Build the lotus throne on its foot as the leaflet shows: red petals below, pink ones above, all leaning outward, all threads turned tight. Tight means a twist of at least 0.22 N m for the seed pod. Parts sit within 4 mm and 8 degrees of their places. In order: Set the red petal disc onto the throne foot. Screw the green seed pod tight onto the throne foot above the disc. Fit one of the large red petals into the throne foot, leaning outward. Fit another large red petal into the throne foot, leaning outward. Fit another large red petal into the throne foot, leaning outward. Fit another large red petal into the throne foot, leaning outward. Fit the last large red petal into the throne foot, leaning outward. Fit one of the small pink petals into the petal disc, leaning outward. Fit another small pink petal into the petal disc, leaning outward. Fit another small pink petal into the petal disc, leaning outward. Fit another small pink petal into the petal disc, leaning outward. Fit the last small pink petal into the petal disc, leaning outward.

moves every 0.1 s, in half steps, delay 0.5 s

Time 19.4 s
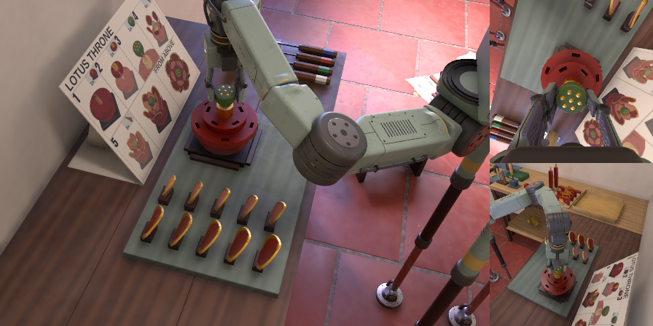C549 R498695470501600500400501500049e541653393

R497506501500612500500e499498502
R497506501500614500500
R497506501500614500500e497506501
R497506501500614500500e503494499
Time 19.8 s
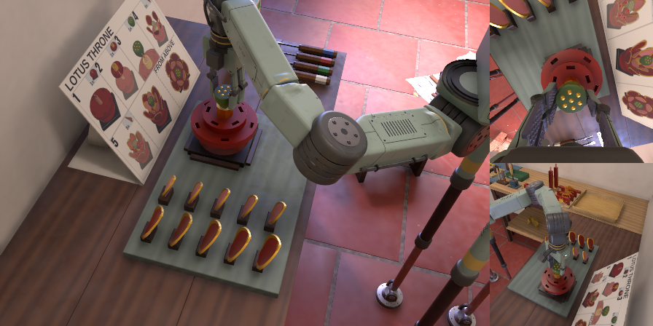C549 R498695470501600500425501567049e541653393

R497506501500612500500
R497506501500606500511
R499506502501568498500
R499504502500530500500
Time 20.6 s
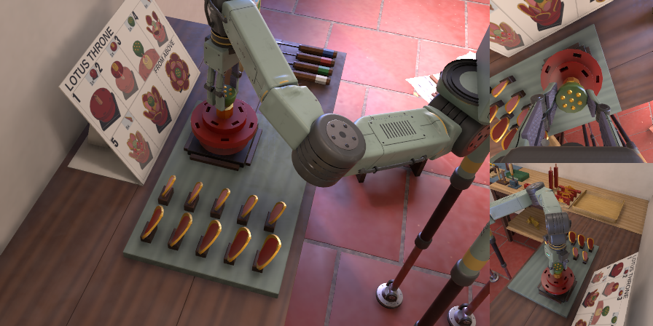C549 R497696470500600500576500565051e540657393

hold
hold
R500500500500454500500
R500500500500408500500
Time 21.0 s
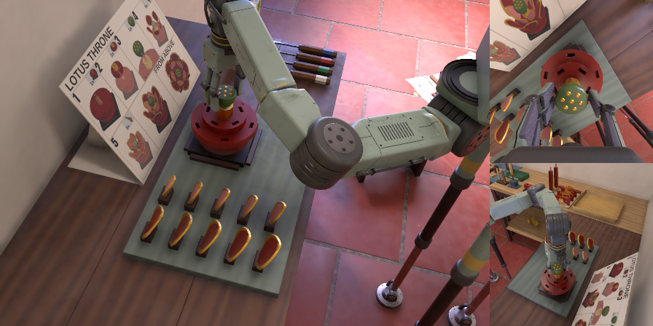C549 R497696470500600500579500561060e540657393

R500500500500390500500
R500500500500390500500e511468501
R498500499500392500500
R500500500500390500500
R501500498500388500500
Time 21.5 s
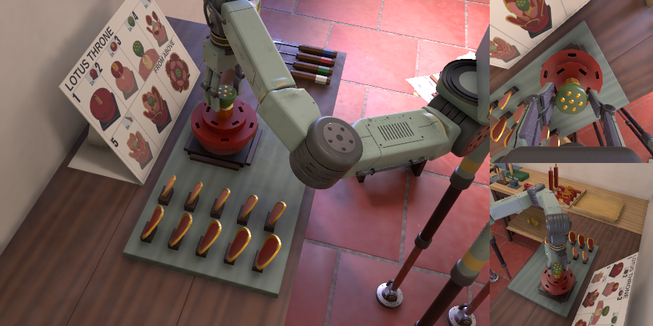C549 R497696470500600500563500577060e540655393

R500500500500388500500
R500500500500390500500e504492502
R500500500500390500500
R498500499500388500500e498504499
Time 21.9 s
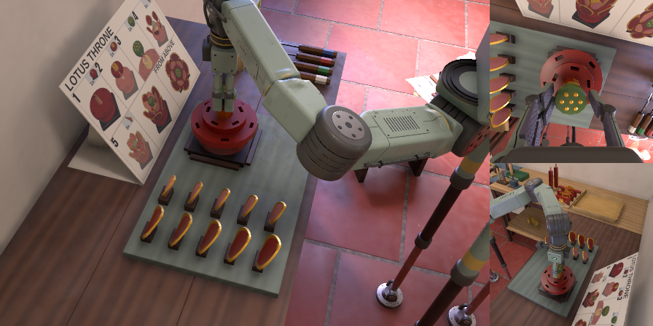C549 R497696470500600500496500600060e542650393

R500498500500390500500e498502499
R500500500500388500500e496510500
R500502500498392499500e500502500
R500500500500390500500e497504501
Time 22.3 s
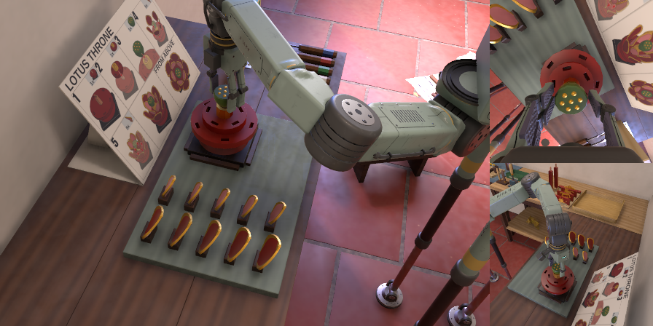C549 R498696470501600500417501556060e545645394

R500498500500390500500e501500498
R500500500500390500500e503494499
R500500500500390500500e500500500
R500500500500390500500
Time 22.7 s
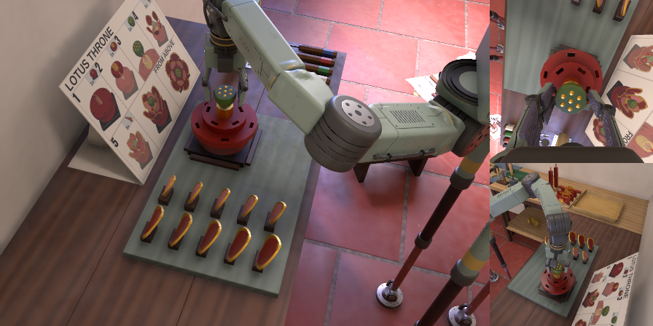C549 R497696470501600500403501477060e544646393

R498502499498390499500e498504499
R498500499498388499500e497502501
R500500500500390500500e496510498
R500500500500388500500
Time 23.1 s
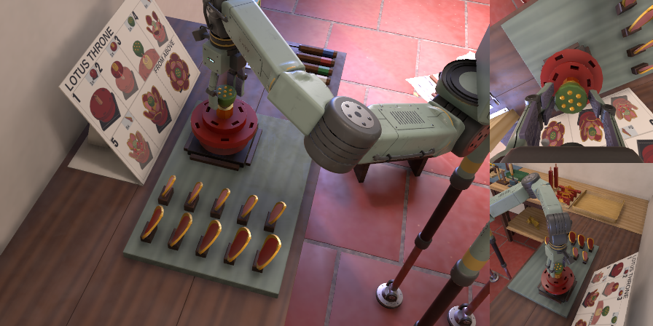C549 R497696470500600501452501412060e544645393

R500500500500390500500e500502500
R500500500500388500500e498504499
R500502500500388500500
R500500500498388499500
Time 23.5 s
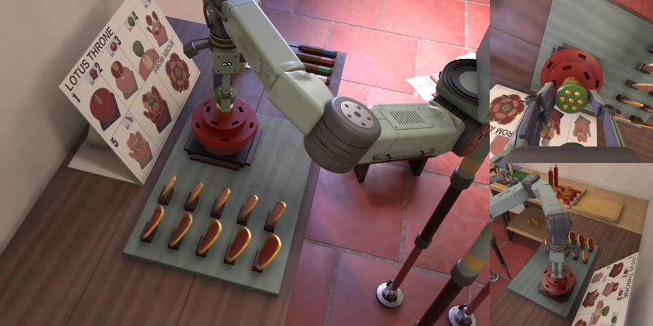C549 R497696470500600500531500405060e544646393

R500498500498396499460e503492504
R500498500500436500460e495516497
R500502500500472500460
R500500500500494500460
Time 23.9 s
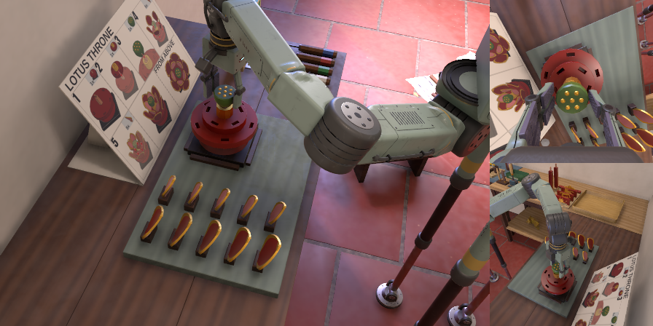C549 R497696470500600501591500459060e545645393

R498500499500500500460
R498500499500500500490
R497500501500500500490
R497500501500502500490
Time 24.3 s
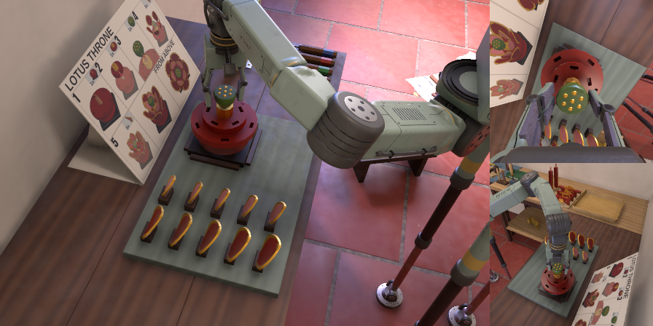C549 R497696470500600500598500519054e545644394

hold
hold
R498500499502546501500
R498500499502592501500
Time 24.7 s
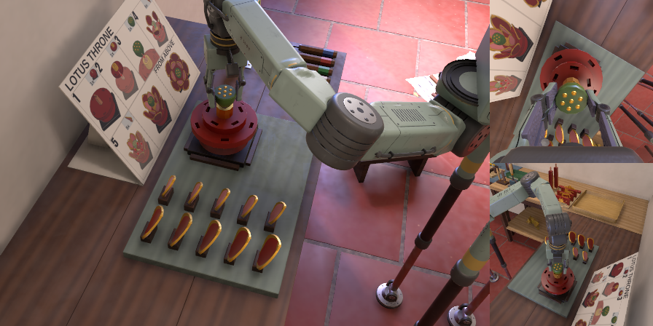C549 R497696470500600500598500520049e545644394

R497500501500612500500
R497500501502612501500
R498500499502614501500e486538497
R498500499502610501500
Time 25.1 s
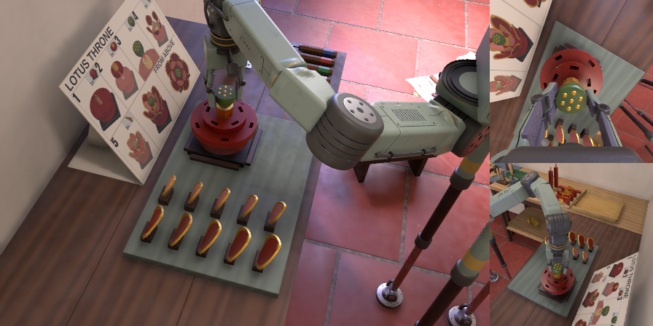C549 R497696470500600500599500516048e545645393

R498500499502612501500
R498500499502610501500e500500500
R498500499502612501500
R498500499502610501500e500500500
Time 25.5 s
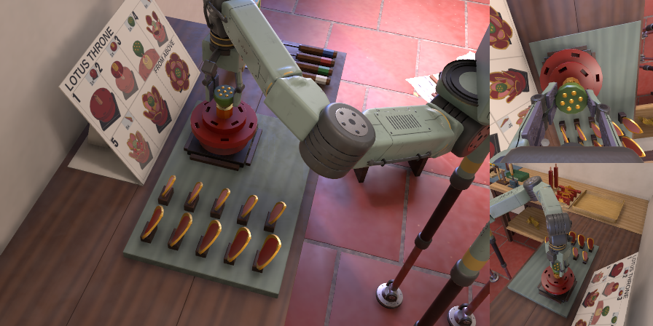C549 R497696470500600500580500440048e542652393

R498500499501610498500e503494499
R498500499503612499500
R498500499503610499500e503494499
R498500499501612498500
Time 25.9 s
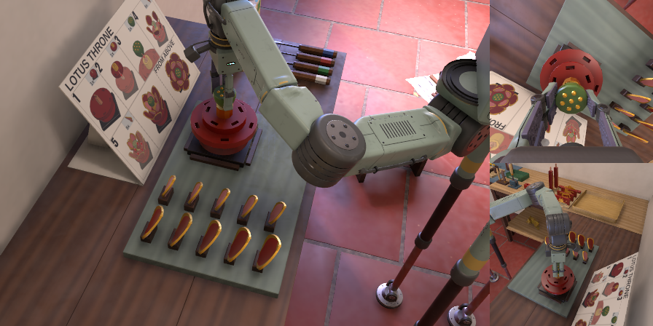C549 R497696470500600500508500400048e541655393

R499500497501610498500
R498500499501612498500e501500498
R498500499501612498500e503492499
R498500499501610498500e500502500
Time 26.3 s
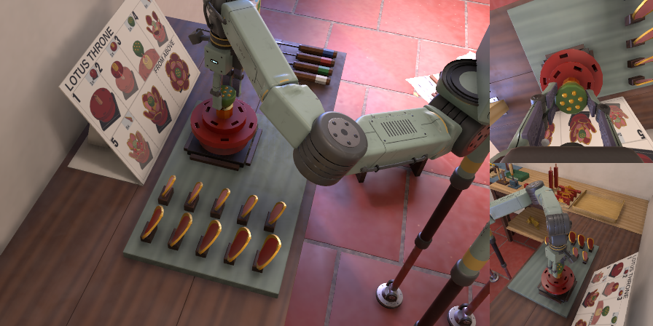C549 R497696470500600500432500427048e541654393

R498500499501610498500e502496501
R498502499501610498500
R498502499501610498500e495510502
R498502499501610498500e502492501
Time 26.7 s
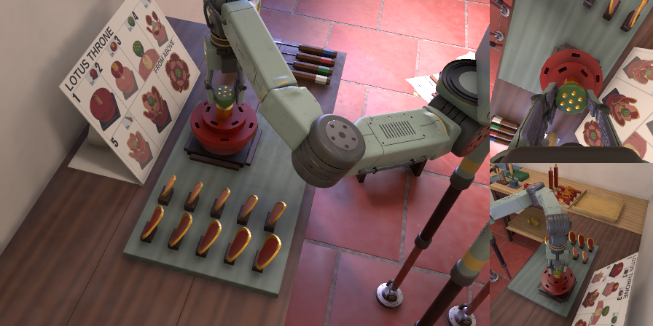C549 R497696470500600500400500491048e541655393

R498502499500610500500
R498502499500612500500e499498502
R498500499498614499500e501494503
R498500499500612500500
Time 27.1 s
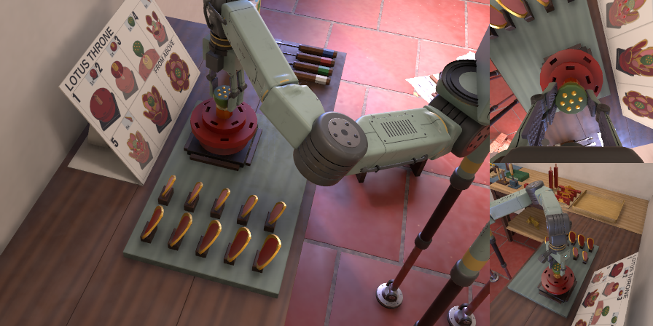C549 R497696470500600500433500574048e541655393

R498500499500612500500
R497500501500606500512
R497500501500566500500
R497500501500524500500
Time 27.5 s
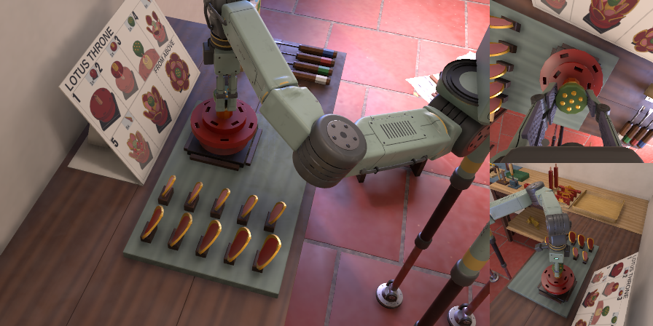C549 R497697470500600500510500600048e541654393

hold
hold
hold
hold
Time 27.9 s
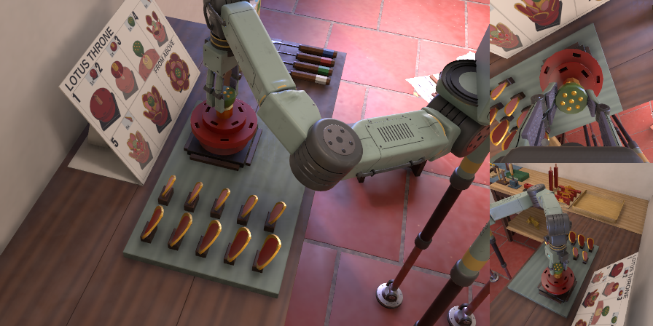C549 R497697470500600500576500564048e539659393

hold
hold
R500500500500454500500
R500500500500408500500e511470497
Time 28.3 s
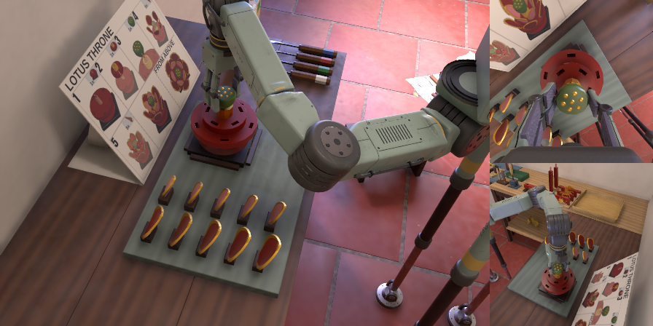C549 R497697470500600500579500561060e539659393

R501500498500390500500
R501500498498392499500
R500500500498388499500
R499500502500388500500
R500500500500390500500
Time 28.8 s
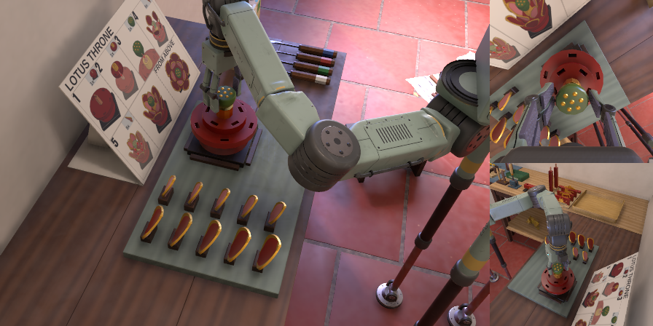C549 R497697470500600500563500578060e540656393

R500500500500388500500
R500500500500388500500
R500500500500390500500e503494499
R500500500500390500500
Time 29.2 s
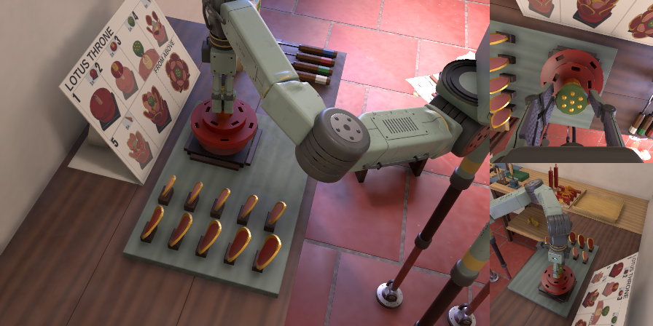C549 R497697470501600499486501599060e542650393

R500500500500388500500e498506499
R500498500497388501500e498504499
R500500500500388500500e496510498
R500500500500390500500e501500498
